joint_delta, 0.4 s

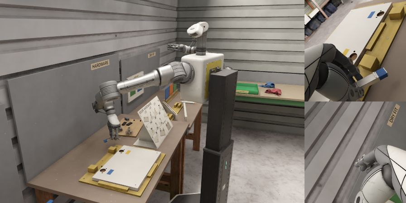R joints -3 66 36 122 -108 37 -75, 534 -383 621, 62 77 11, 78 -62 -4, 104, tips 9 -10 133, 25 112 135, 7 113 135, -11 113 131. L joints 54 62 -80 81 -91 95 15, 470 400 83, 5 4 -100, 96 -28 4, 10, tips 16 -38 134, 25 -64 135, 6 -64 135, -11 -46 60. Torso joints 901. Base. Camera -648 1398 809, 59 -75 -31, -79 -61 0

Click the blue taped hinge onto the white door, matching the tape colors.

R501500499500499500501500 L509619474693362468519490t502477491i498513495m500512495r500500500 B500500500
